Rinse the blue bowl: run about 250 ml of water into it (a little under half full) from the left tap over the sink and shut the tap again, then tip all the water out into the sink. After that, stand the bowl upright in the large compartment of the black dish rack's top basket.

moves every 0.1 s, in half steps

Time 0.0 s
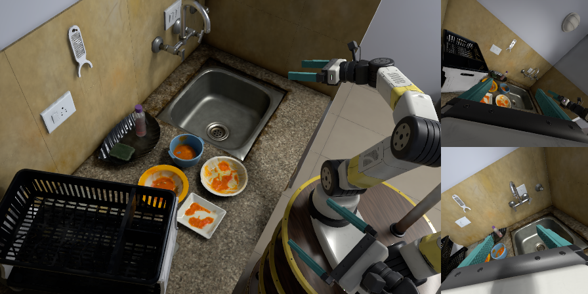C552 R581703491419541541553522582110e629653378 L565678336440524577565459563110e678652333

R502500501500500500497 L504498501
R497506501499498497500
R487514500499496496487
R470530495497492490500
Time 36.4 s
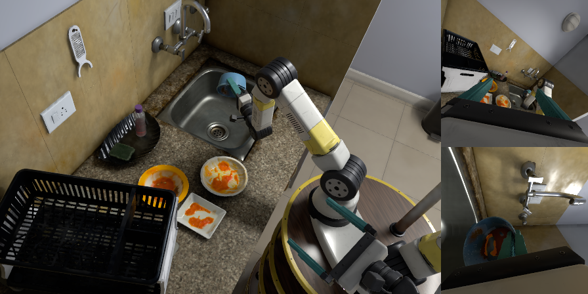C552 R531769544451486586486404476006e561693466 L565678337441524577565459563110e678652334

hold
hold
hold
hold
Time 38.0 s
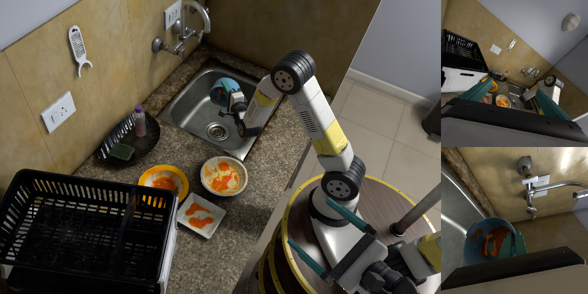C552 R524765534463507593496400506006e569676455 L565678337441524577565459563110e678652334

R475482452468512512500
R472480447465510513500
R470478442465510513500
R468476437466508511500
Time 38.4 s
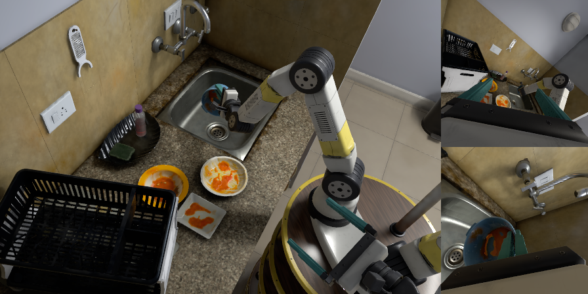C552 R517760520470530590508406534006e578665445 L565678337441524577565459563110e678652334

R463474431466506511500
R462470424465506513500
R460466417467504514500
R458464412468500512500
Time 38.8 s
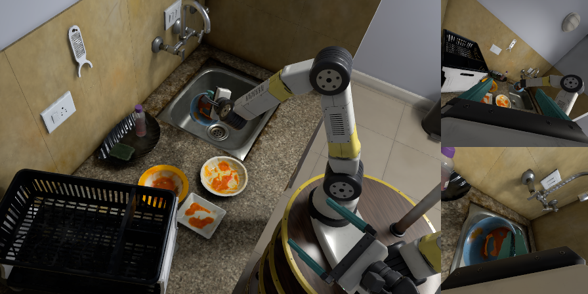C552 R508754503469549581517419556006e588657438 L565678337441524577565459563110e678652334

R456464411471498511500
R456464411472496511500
R456464410472494511500
R456462410473494509500
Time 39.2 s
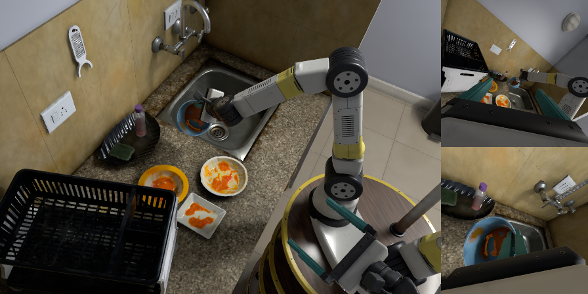C552 R498746483462563568521434573006e596653433 L565678337441524577565459563110e678652334

R456460410473496509500
R456462410472496511500
R457462408474494512500
R456460410475494510500
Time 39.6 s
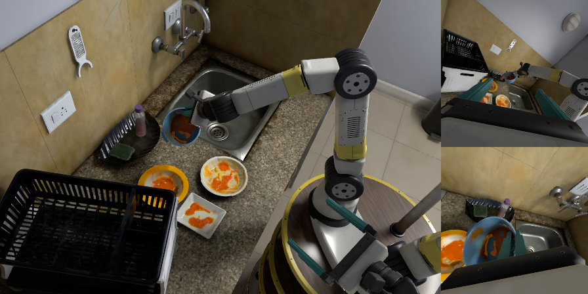C552 R488738462454572553522452585006e599652430 L565678337441524577565459563110e678652334

R456460410473494509500
R456462410472494511500
R457460408474494512500
R457458408474494512500
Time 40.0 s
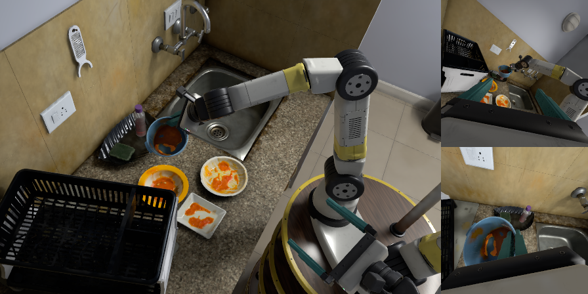C552 R478729442446577536522472593006e598652429 L565678337441524577565459563110e678652334

R456458410472496511500
R456458410472496511500
R457460408473494509500
R455460407475494510500
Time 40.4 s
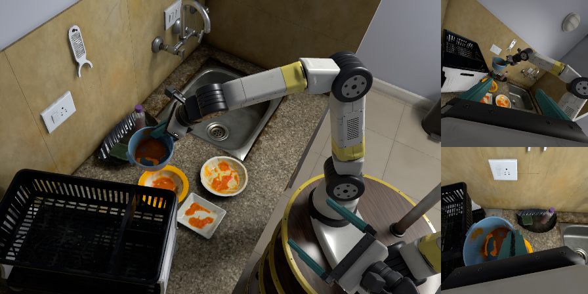C552 R468720421440578518520493598006e595653428 L565678337440524577565459563110e678652334

R454460409474494512500
R453462408474494512500
R449468411479496510500
R445476412483496506500
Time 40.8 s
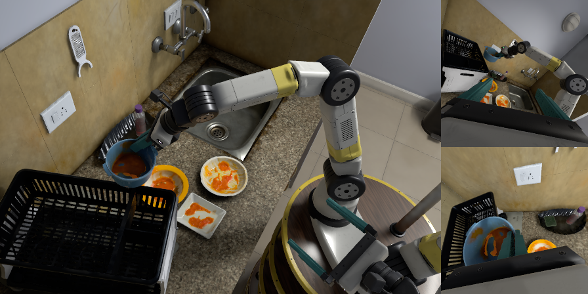C552 R456713401434575503516511598006e587655426 L565678337440524577565459563110e678652334

R440484414485496505500
R436492417489498507500
R433502422
R431508426497500503500
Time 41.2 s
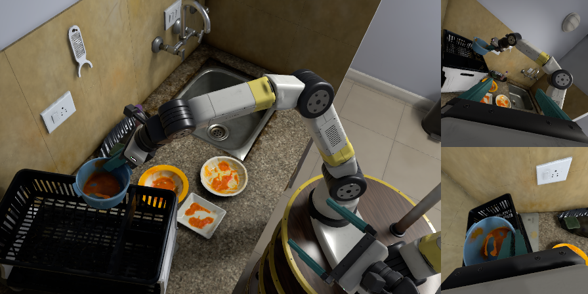C552 R443712385433574497515517597006e571663420 L565678337440524577565459563110e678652334

R429512427
R432516430500500500500
R447530447502500494500
R468540465503500486500
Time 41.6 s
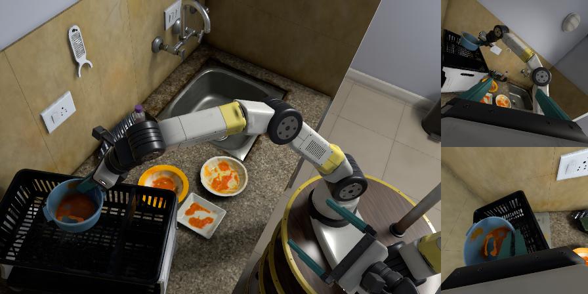C552 R428718369436577497516516597006e554677408 L565678336440524577565458563110e678652334

R487536483503500486500
R499526496502500490500
R504510501
hold
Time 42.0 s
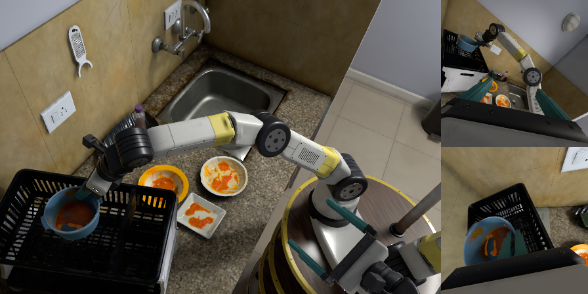C552 R427723368441581498516514598006e547685403 L565678337440524577565459563110e679652334

R504500501
hold
hold
hold
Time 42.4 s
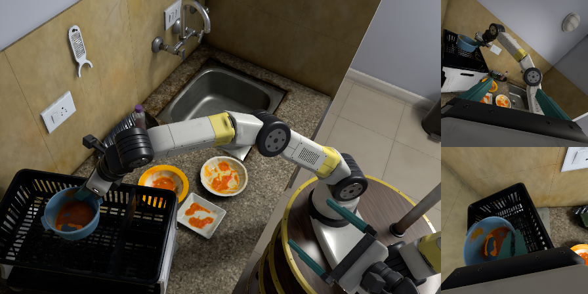C552 R427723368441581498516514598006e547685403 L565678337441524577565458563110e678652334

hold
R503498503
hold
R501498503
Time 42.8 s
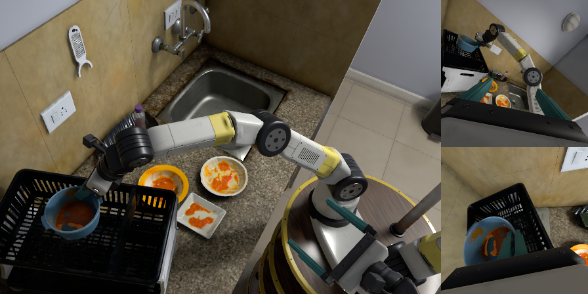C552 R427723368441581498516514598006e547685403 L565678337441524577565458563110e678652334

hold
hold
hold
R504512501
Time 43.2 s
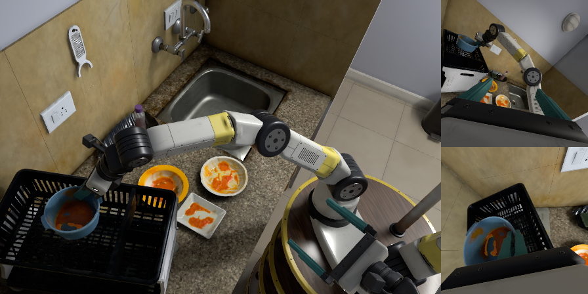C552 R427724368441581498516514598006e547685403 L565678337441524577565458563110e678652334

R506526502
R506540502
R506546502
R506544502
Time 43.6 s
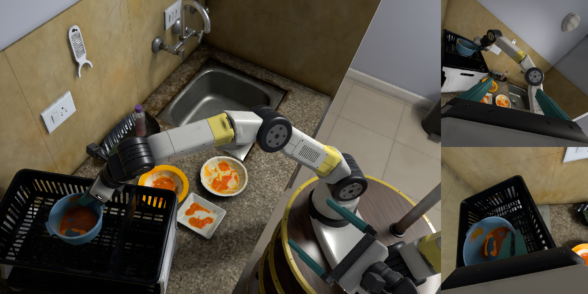C552 R427733368441581498517514598006e548683405 L565678337441524577565458563110e678652334

R504536501
R504528499
R504522499
R502514501
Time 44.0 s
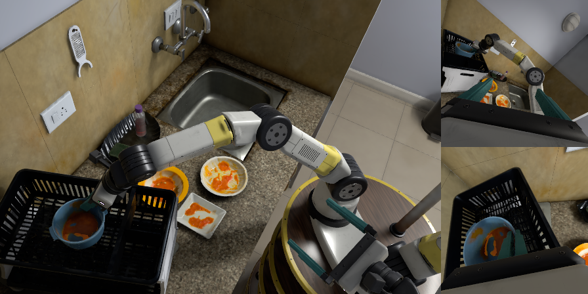C552 R428739368441581498516514598006e548683407 L565678337441524577565458563110e678652334

R501508503
hold
hold
hold
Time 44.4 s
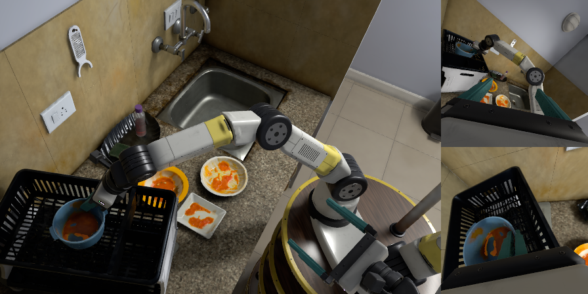C552 R428740368441580498516515598006e548683407 L565678337441524577565458563110e678652334

R503502499503500499524
hold
hold
hold
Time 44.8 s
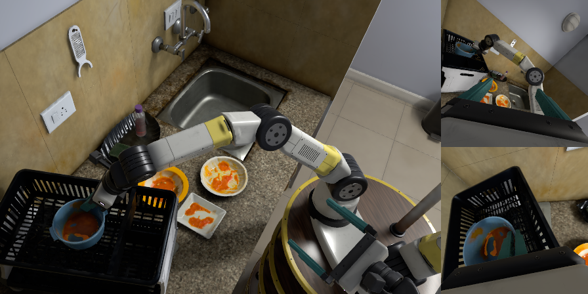C552 R428740368441581498516514598008e548684407 L565678337441524577565458563110e678652334

R502502501
hold
hold
hold
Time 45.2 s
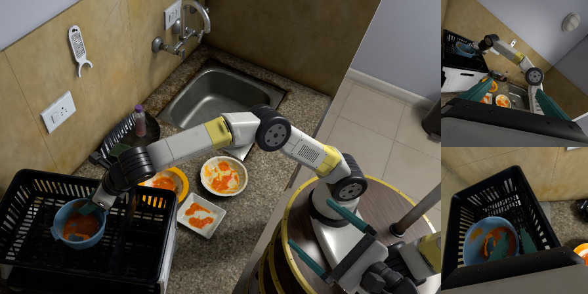C552 R427740368441581499516514598030e548684406 L565678337441524577565458563110e678652334

R506492502
R510486502
R521474501
R532460501
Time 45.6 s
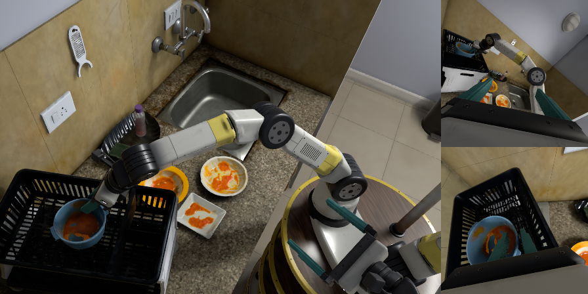C552 R430737368441581499516513598030e550682407 L565678337441524577565458563110e678652334

R542446502500500500503
R550440503
R560436505498500499540
R570432506
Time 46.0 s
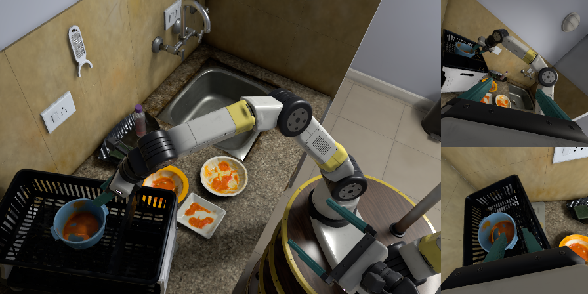C552 R442723369441581498516514598053e559672411 L565678337441524577565458563110e678652334

R574432508500500500540
R572438507500500500536
R557452506501500498528
R539468504
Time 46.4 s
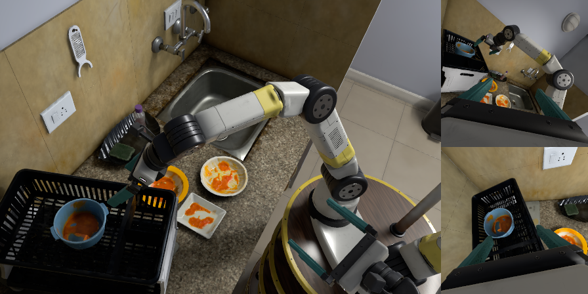C552 R455711370441581498516514598110e572662415 L566678337441524577565459563110e678652334

R523484502
hold
hold
hold
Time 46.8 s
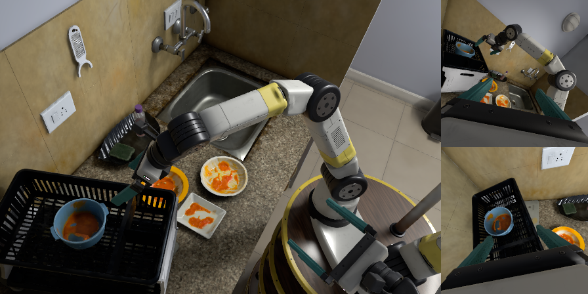C552 R457710371441581499516514598110e574661415 L565678337441524577565458563110e678652334

hold
hold
hold
hold
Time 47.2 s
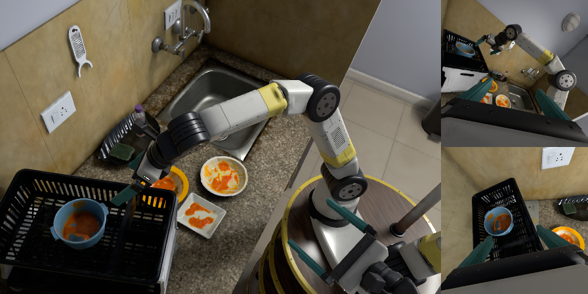C552 R457710371441581499516514598110e574661415 L565678337441524577565458563110e678652334

hold
hold
hold
hold
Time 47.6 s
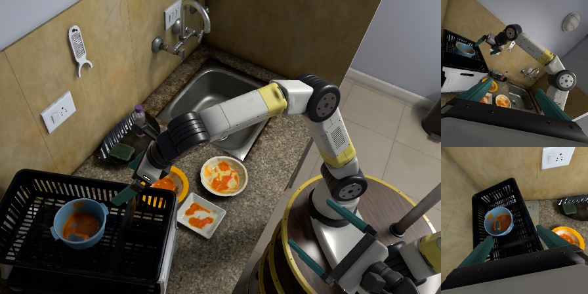C552 R457710371441581499516514598110e574661415 L565678337441524577565458563110e678652334

hold
hold
hold
hold
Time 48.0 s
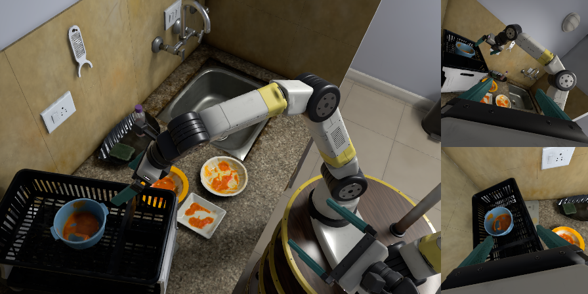C552 R457710371441581499516514598110e574661415 L565678337441524577565458563110e678652334

done
